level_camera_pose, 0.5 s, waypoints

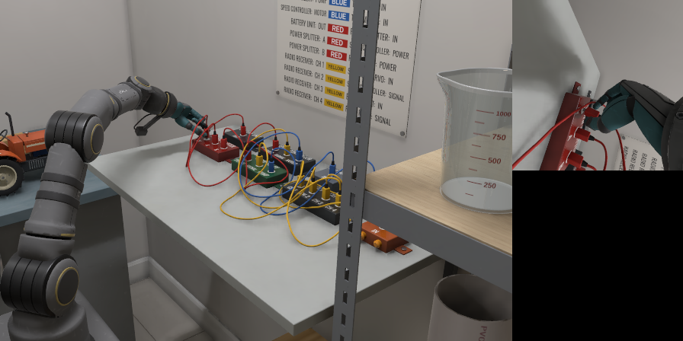R -132 464 1358, 77 64 -8, 14 -4 99, 11, tips 14 23 105, 13 56 104, 6 36 60. Base. Camera 511, 0 39 92, 100 0 0
R467616590577564492514496599011t500500500i500500500m500500500 B500500500

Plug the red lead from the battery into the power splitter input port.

R467615590573568493509500600009t499503500i500497501m500500503
